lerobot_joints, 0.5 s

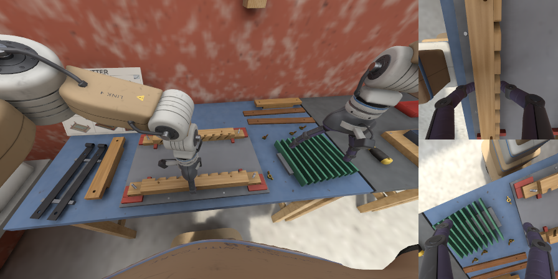R joints 148 52 -137 127 -72 26 90, 307 -363 189, 0 0 -100, 42 91 0, 126, tips 0 -74 146, 0 74 147. L joints 104 -5 -110 99 -65 9 14, 315 23 54, -1 -4 -100, 100 -1 -1, 38, tips 0 27 145, 0 -28 146. Torso joints 514. Base. Camera 98 -10 530, 64 -7 -76, -10 -99 0
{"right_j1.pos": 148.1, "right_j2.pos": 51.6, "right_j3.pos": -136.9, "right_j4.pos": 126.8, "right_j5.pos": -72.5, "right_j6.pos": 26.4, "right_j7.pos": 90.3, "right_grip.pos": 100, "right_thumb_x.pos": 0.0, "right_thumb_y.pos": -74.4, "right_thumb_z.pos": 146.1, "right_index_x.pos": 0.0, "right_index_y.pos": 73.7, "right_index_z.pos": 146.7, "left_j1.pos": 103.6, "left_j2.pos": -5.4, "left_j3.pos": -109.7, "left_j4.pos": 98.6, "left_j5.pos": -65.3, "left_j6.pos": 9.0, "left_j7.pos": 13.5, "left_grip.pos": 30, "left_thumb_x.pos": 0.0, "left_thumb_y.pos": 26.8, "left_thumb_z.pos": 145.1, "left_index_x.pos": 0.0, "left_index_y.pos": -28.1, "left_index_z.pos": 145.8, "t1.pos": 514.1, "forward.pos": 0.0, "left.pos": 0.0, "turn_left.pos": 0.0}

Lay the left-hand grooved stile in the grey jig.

{"right_j1.pos": 148.1, "right_j2.pos": 51.6, "right_j3.pos": -137.0, "right_j4.pos": 126.9, "right_j5.pos": -72.5, "right_j6.pos": 26.4, "right_j7.pos": 90.2, "right_grip.pos": 100, "right_thumb_x.pos": 0.0, "right_thumb_y.pos": -74.4, "right_thumb_z.pos": 146.1, "right_index_x.pos": 0.0, "right_index_y.pos": 73.6, "right_index_z.pos": 146.7, "left_j1.pos": 102.7, "left_j2.pos": -5.7, "left_j3.pos": -110.2, "left_j4.pos": 98.4, "left_j5.pos": -64.9, "left_j6.pos": 8.2, "left_j7.pos": 13.5, "left_grip.pos": 19, "left_thumb_x.pos": 0.0, "left_thumb_y.pos": 2.9, "left_thumb_z.pos": 136.1, "left_index_x.pos": 0.0, "left_index_y.pos": 7.7, "left_index_z.pos": 130.9, "t1.pos": 514.1, "forward.pos": -0.1, "left.pos": 0.1, "turn_left.pos": 0.0}
